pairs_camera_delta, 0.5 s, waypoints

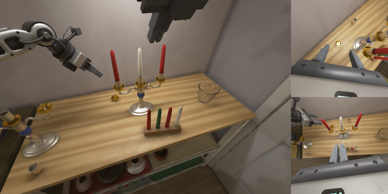R 21 -133 256, -23 27 93, 91 -28 31, 5. L -223 -111 516, 35 31 88, 78 42 -46, 64. Base. Head -5 43. Camera 481, 0 -74 -68

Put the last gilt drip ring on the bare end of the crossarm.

R: position x=+0 y=+0 z=+0 grip=+3 | L: position x=+37 y=+71 z=+120 rotation rx=+0.2 ry=+3.2 rz=+2.9
